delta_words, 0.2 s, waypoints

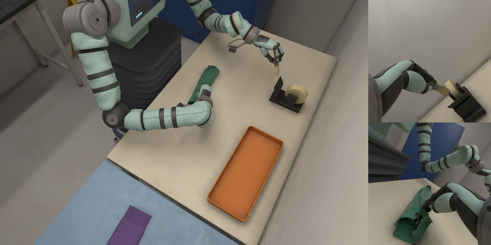R 61 840 651, -10 86 50, 40 -42 81, 0, tips 11 49 100, 17 34 102, 3 40 105. L 330 709 695, 52 79 -32, -68 61 41, 0, tips 12 -35 104, 17 -44 106, 3 -40 104. Base. Camera 883, -1 85 52, 100 1 0

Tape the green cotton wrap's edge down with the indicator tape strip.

R right 9 up 1 near 5 tipaway 0t507526479i496479484m501487491 L left 2 up 1 away 1 tipaway 0t503480491i499513494m501504498 B490500500
